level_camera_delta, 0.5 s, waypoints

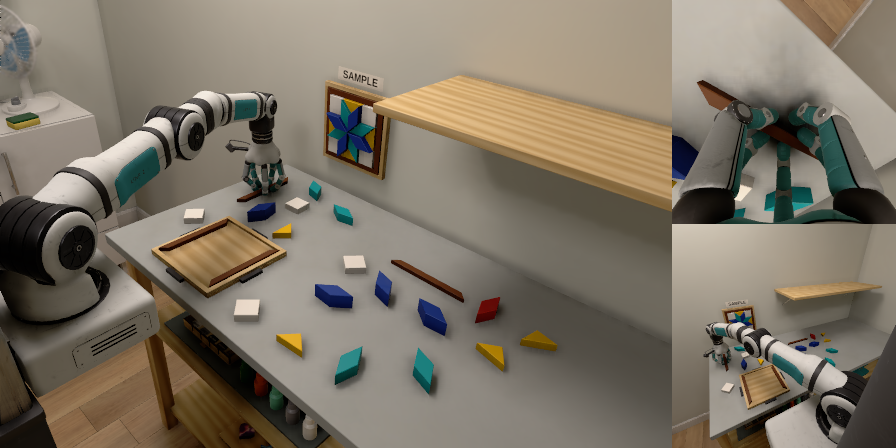R -188 707 1347, 0 100 0, 88 0 48, 34, tips 0 -25 146, 22 -7 145, 16 19 146, -16 21 146, -26 -8 146. Base. Camera 722, 2 52 85, 100 -4 0

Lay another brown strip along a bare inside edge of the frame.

R500460477500515500485t500501500i500500500m497499499r503498498l504501499 B500499500
